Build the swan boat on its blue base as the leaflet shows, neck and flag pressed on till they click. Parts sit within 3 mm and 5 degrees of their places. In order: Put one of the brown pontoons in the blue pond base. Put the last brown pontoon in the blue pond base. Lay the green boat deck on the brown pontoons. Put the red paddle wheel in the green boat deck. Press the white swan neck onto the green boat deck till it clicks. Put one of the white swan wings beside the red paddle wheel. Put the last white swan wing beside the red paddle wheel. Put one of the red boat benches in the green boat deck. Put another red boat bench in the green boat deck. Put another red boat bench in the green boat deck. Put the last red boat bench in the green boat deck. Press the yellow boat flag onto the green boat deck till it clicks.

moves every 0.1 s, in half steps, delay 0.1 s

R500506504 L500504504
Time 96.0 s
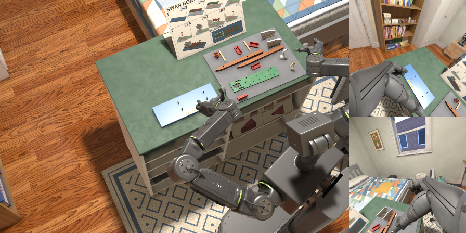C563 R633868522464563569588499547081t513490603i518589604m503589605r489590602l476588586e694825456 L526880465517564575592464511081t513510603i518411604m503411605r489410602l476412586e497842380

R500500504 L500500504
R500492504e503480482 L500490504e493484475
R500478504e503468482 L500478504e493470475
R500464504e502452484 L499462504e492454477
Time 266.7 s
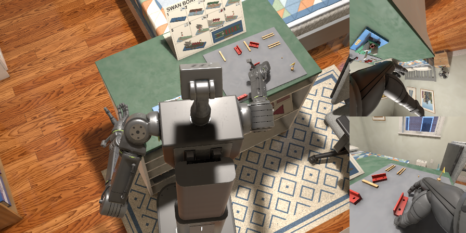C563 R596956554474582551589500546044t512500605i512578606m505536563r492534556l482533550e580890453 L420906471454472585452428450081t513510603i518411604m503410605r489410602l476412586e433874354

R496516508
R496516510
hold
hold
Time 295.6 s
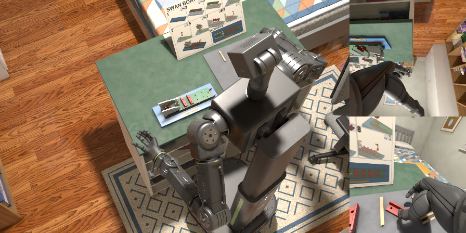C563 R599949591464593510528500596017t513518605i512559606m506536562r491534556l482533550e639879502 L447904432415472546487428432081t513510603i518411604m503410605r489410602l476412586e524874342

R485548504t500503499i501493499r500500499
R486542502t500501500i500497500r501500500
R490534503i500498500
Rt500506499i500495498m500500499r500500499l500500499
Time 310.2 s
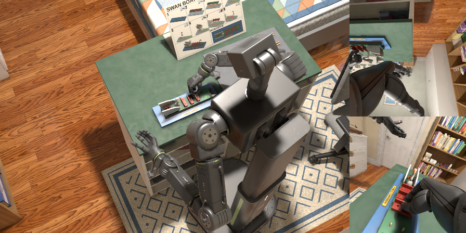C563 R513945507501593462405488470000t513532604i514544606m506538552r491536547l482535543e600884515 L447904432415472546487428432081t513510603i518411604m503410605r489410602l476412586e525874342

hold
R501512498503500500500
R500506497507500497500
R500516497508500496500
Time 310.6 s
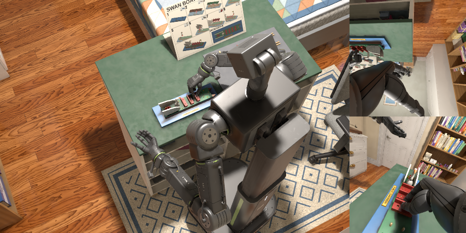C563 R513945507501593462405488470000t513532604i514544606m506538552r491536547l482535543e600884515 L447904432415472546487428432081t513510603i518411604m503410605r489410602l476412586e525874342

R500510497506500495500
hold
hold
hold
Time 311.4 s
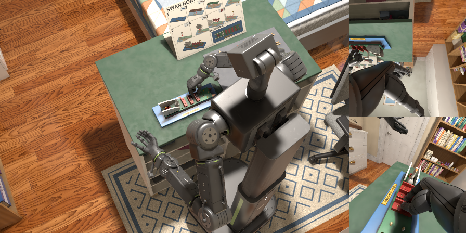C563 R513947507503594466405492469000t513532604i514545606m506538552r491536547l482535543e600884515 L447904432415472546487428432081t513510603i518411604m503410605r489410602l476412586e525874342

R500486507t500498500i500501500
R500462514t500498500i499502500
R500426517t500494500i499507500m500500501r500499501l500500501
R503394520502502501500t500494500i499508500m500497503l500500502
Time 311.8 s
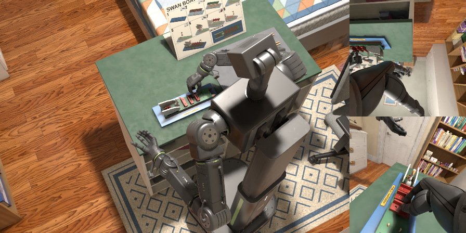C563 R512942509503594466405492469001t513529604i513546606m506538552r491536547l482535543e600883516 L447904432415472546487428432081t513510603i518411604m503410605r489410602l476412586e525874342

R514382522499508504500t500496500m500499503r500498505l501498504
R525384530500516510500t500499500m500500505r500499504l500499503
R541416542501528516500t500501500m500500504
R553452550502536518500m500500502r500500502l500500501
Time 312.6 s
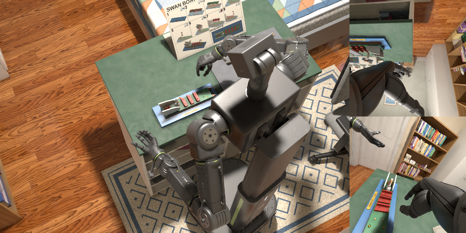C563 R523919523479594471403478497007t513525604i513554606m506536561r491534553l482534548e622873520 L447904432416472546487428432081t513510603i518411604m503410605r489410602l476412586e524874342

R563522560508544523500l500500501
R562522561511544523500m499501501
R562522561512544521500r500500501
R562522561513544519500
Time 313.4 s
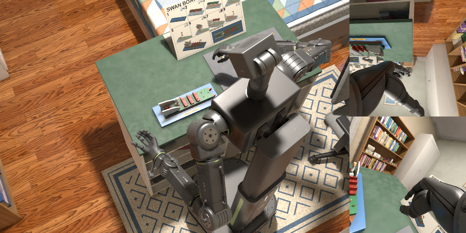C563 R542923545452588500419456538007t513525604i513554606m505536562r491534555l482534549e644866512 L447904432416472546487428432081t513510603i518411604m503410605r489410602l476412586e525874342

R569534579502546477500
R571536580496546470500
R567536578493544468500
R564536575489542467500
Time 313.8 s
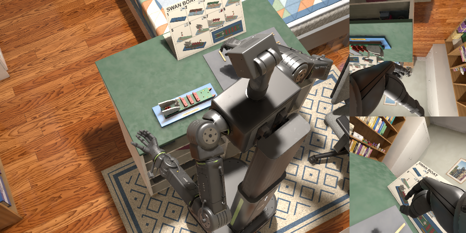C563 R552926558464592511426464556007t513525604i513554606m505536562r491534555l482534549e644877499 L447904432415472546487428432081t513510603i518411604m503410605r489410602l476412586e524874342

R561534573488542469500
R559534572485542470500
R557534572484542471500
R555538571482540470500
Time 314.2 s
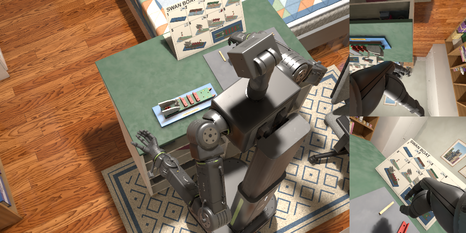C563 R563930570482598510436480574007t513525604i513554606m505536562r491534555l482534549e639882496 L447904432415472546487428432081t513510603i518411604m503410605r489410602l476412586e525874342

R553554567481538474500
R547570561482536477500
R533578543487526484500
R517572522
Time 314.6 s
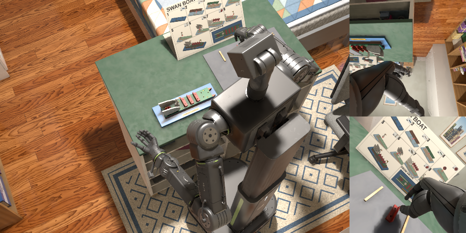C563 R572937581497600502451497587007t513525604i513554606m505536562r491534555l482534549e631885501 L447904432415472546487428432081t513510603i518411604m503410605r489410602l476412586e525874342

R505552506
hold
hold
hold
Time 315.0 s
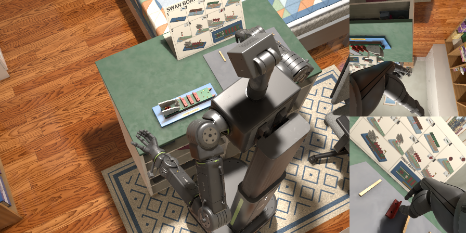C563 R573944583500600500454500589007t513525604i513554606m505536562r491534555l482534549e626886502 L447904432415472546487428432081t513510603i518411604m503410605r489410602l476412586e525874342

hold
hold
hold
R498510499
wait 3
R501516498t500495500i500504499
R501524498t500489500i500510499
R501536498500502500500t500485500i500515500
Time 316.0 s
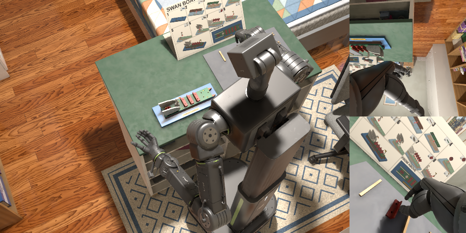C563 R573944583500600500455500589009t513524604i513555606m505536562r491534555l482534549e626886502 L447904432415472546487428432081t513510603i518411604m503410605r489410602l476412586e524874342

R501546498t500483500i500518500
R501550498t500485500i500515500
R501552498t500490500
R500552500
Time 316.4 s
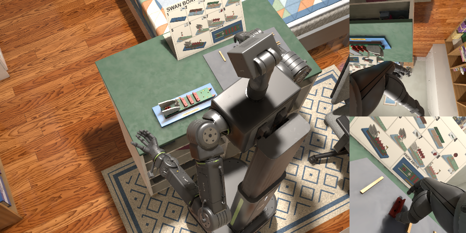C563 R573950583500600500455500589037t512506605i513574605m505537562r491534555l482534549e624887502 L447904432415472546487428432081t513510603i518411604m503410605r489410602l476412586e524874342

R501552498
R501546498
R501536498
hold
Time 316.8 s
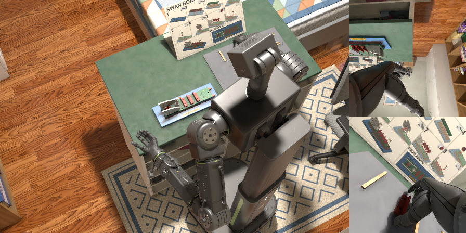C563 R573957583500600500455500589044t513500605i513578605m505537562r491534555l482534549e621888502 L447904432415472546487428432081t513510603i518411604m503410605r489410602l476412586e525874342

hold
hold
hold
Rt500504500i500495500l501499501
hold
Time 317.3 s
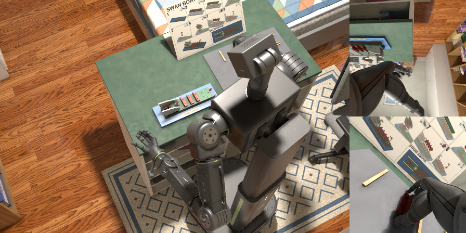C563 R573958583500600500455500589044t513501605i513578605m505537562r491534555l482534549e620889502 L447904432415472546487428432081t513510603i518411604m503410605r489410602l476412586e524874342

Rt500504500i500495500
Rt500504500i500495500
Rt500504500i500495500
Ri500495500
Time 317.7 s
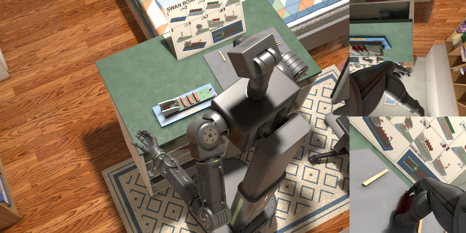C563 R573958583500600500455500589035t513506605i513571605m505537562r491534555l482533550e620889502 L447904432415472546487428432081t513510603i518411604m503410605r489410602l476412586e524874342

Rt500503500i500495500
Rt500504500i500495500
Rt500503500i500497500
Rt501507500i501493500m501500498r500500498l500500499
Rt501512499i501488498m501500497l500500498
Rr500500497
Rt501513499i501487498m500500497l501500498
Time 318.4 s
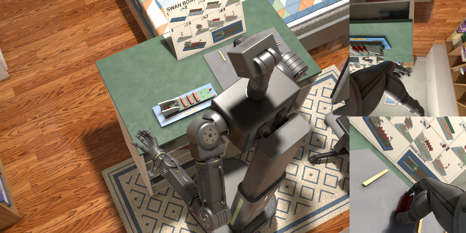C563 R573958583500600500455500589031t513508605i513567605m505537561r491534554l482533549e620889502 L447904432415472546487428432081t513510603i518411604m503410605r489410602l476412586e524874342

Rr500500498l501500498
R498508499m500500497r500500498
R498490496500498500500r500500498l500500498
R496472492502492501500
R490466480508480503500m500500498r500500498l500500498
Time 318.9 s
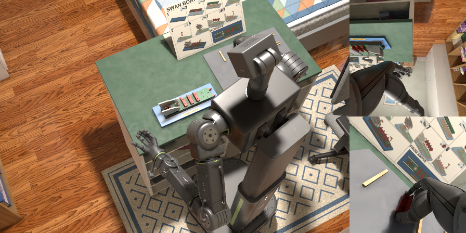C563 R573958582500600500455500589030t513508605i513566605m506537556r492534551l483533546e620889502 L447904432415472546487428432081t513510603i518411604m503410605r489410602l476412586e524874342

R482470470510466507500
R478482462511456508500
R476488461512452511500m500501498r500501498l500501499
R475494460512452511500
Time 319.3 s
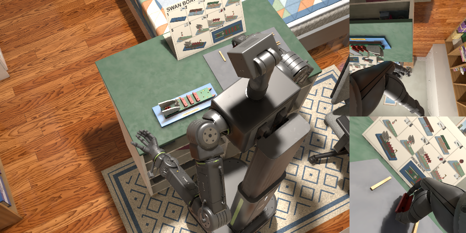C563 R571951579497600505442495581030t513508605i513566605m506537555r492534549l482533544e627886501 L447904432415472546487428432081t513510603i518411604m503410605r489410602l476412586e524874342

R475500460511452513500
R473502459511452513500
R475502460508452513500
R476502461508452513500e518474520
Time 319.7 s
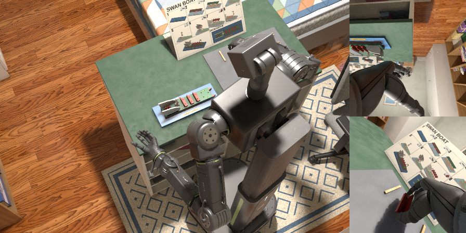C563 R566949573489599510423486562031t513508605i513566605m506538553r492534548l482534543e634881504 L447904432416472546487428432081t513510603i518411604m503410605r489410602l476412586e524874342

R478502462507452515500e505492506
R476502461506450516500
R475500463504450518500
R473500461504450518500
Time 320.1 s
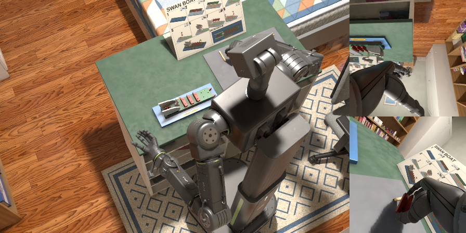C563 R562948566480597509411478539031t513508605i513566605m506538553r492534548l482534543e636878506 L447904432415472546487428432081t513510603i518411604m503410605r489410602l476412586e525874342

R472502463504452518500
R472502463503452517500
R474502464503452517500
R475502463501452516500
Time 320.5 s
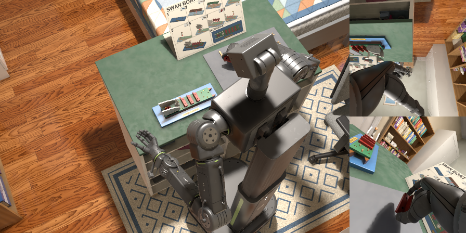C563 R557946560469595504406468512031t513508605i513566605m506538553r492534548l482534543e632882504 L447904432415472546487428432081t513510603i518411604m503410605r489410602l476412586e525874342

R475502463500452514500
R473504461498450513500
R472504463497450510500
R471504465497450508500
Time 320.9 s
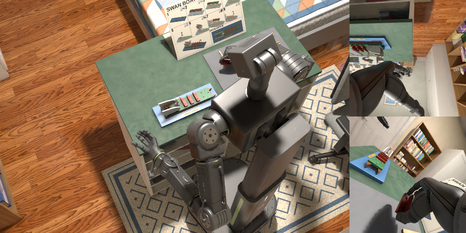C563 R553945554461592495409460487031t513508605i513566605m506538553r492534548l482534543e626884506 L447904432415472546487428432081t513510603i518411604m503410605r489410602l476412586e525874342

R471504465498450503500
R471504462500450500500e453490538
R469504461500448497500e455482542
R471504462501448496500e456476547
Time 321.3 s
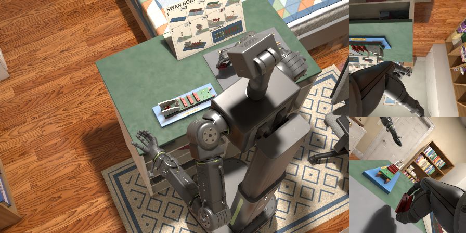C563 R548944548461590483418457462031t513508605i513566605m506538553r492534548l482534543e618884511 L447904432415472546487428432081t513510603i518411604m503410605r489410602l476412586e525874342

R471504462502450494500e455472546
R472506463506450492500e456470545
R471506462509452491500e455468542
R471506462510452490500e453470538
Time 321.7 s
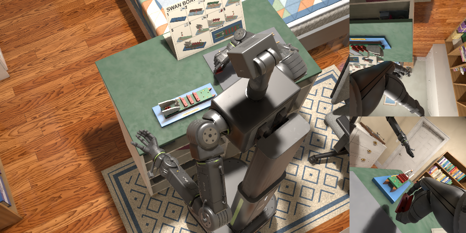C563 R543944541470592474431460440031t513508605i513566605m506538553r492534548l482534543e611880518 L447904432415472546487428432081t513510603i518411604m503410605r489410602l476412586e525874342

R471506462511452491500e451470534
R470504459511452491500e452470532
R470498459513452492500e455466532
R472500460513452492500e452466530
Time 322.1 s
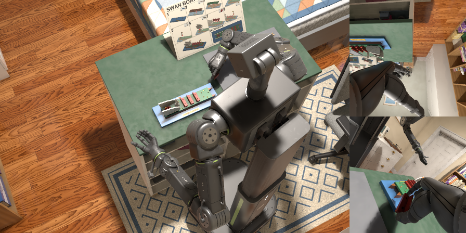C563 R539944535482594473448467421031t513508605i513566605m506538553r492534548l482534543e603875523 L447905432415472546487428432081t513510603i518411604m503410605r489410602l476412586e524874342

R473500461515452493500e449466527
R472500460515452493500t500514499r500501499l500501499e448466524
R472498460516452494500e447464523
R472498460515452496500e444462519
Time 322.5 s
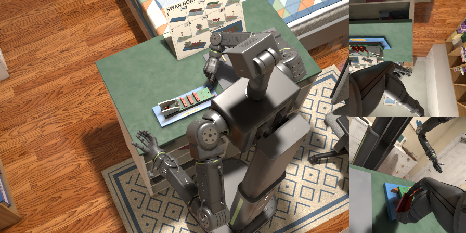C563 R534944528492597477471476407031t513508605i513566605m506538553r492535547l482534543e594870527 L447905432415472546487428432081t513510603i518411604m503410605r489410602l476412586e524874342

R472498460517452497500e441460517
R472500460516452499500e439460513
R473500459516452499500e436460511
R473500459514452500500e437458506
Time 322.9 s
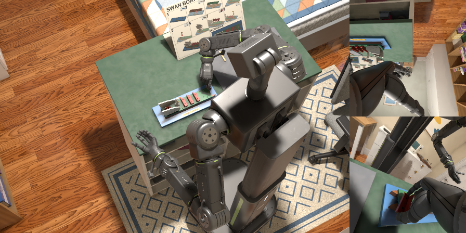C563 R530944522499599485497485401031t512509605i513566605m506538553r492535547l482535543e584865530 L447905432415472546487428432081t513510603i518411604m503410605r489410602l476412586e524874342

R475502460516452502500e437464502
R475504460515452503500e442472495
R475508460515454503500e445478491
R479514468512462504500e452486488
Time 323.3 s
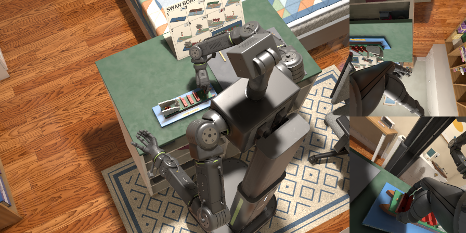C563 R525944516501600494524494403031t512509605i513566605m506538553r492535547l482535543e574859530 L447905432415472546487428432081t513510603i518411604m503410605r489410602l476412586e524874342

R486520478508474503500e462492488
R494518488e477494491
R499512494502494501500
hold
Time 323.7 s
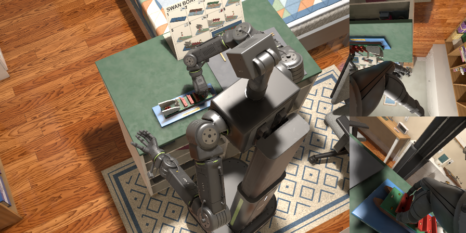C563 R522947512500600500541499409031t512509605i513566605m506538553r492535547l482535543e567858527 L447905432415472546487428432081t513510603i518411604m503410605r489410602l476412586e524875342

hold
hold
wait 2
R502500501
R502496501
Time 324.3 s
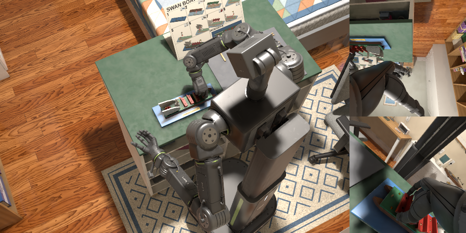C563 R522947511500600500542500409031t512509605i513566605m506538553r492535547l482535543e566858527 L447905432415472546487428432081t513510603i518411604m503410605r489410602l476412586e524874342

R503494502
hold
R503500500
hold
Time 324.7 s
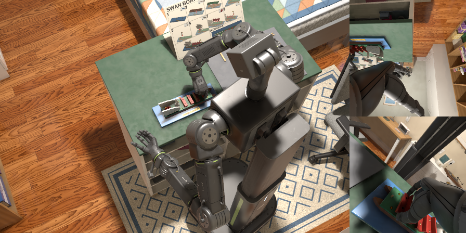C563 R522946512500600500542500409031t512509605i513566605m506538553r492535547l482535543e567858528 L447905432415472546487428432081t513510603i518411604m503410605r489410602l476412586e524874342

Rt502513499r500501500
hold
hold
R504502498497500508500
